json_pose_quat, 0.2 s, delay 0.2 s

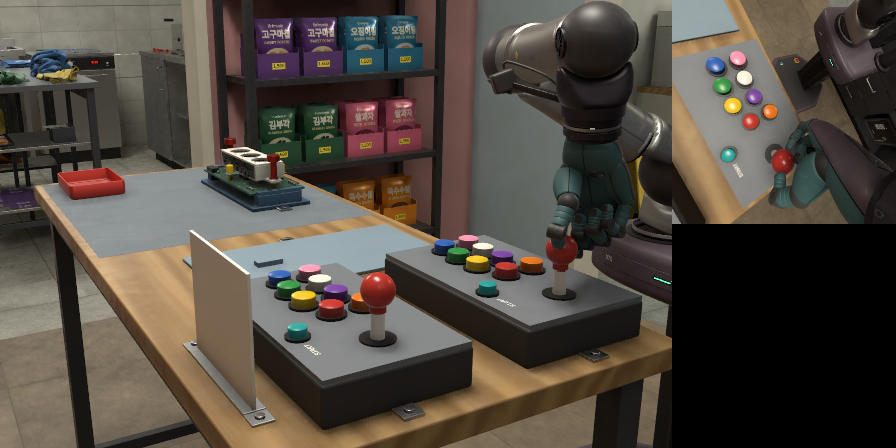R 499 270 89, 42 27 -87, -73 -47 -50, 21, tips 17 21 107, 17 72 108, 6 43 74, -10 40 66, -22 39 59. Camera 1038 923 363, -36 -89 -28, -92 38 -1
{"arm": {"position": [0.499, 0.270, 0.089], "rotation": [0.227, -0.848, 0.462, -0.124], "gripper": 0.021, "thumb": [0.017, 0.021, 0.107], "index": [0.017, 0.072, 0.108], "middle": [0.006, 0.043, 0.074], "ring": [-0.010, 0.040, 0.066], "little": [-0.022, 0.039, 0.059]}}

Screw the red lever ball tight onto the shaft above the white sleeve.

{"arm": {"position": [0.501, 0.270, 0.089], "rotation": [0.204, -0.767, 0.587, -0.158], "thumb": [0.017, 0.018, 0.107], "index": [0.017, 0.064, 0.108], "little": [-0.021, 0.039, 0.059]}}
